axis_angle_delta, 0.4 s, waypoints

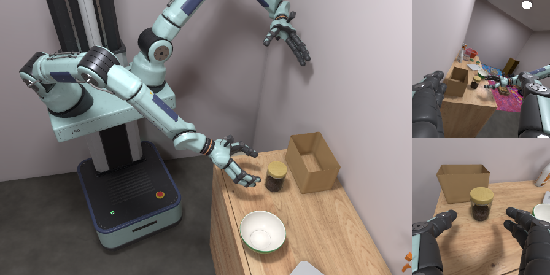R 653 360 107, 45 76 -47, 86 -51 0, 104, tips 0 -64 177, 15 62 178, -15 62 178. L 363 661 347, 88 -46 -12, -37 -82 43, 152, tips 0 92 177, 15 -91 178, -15 -91 178. Camera 1322 -176 1103, -63 32 -71, 44 90 2

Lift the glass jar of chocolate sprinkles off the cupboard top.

right position: 2.4 4.3 -3.9; gripper: 9.1; thumb: 0.0 0.5 0.0; index: 0.0 -1.0 0.0; middle: 0.0 -1.0 0.0
left position: 0.0 0.0 0.0
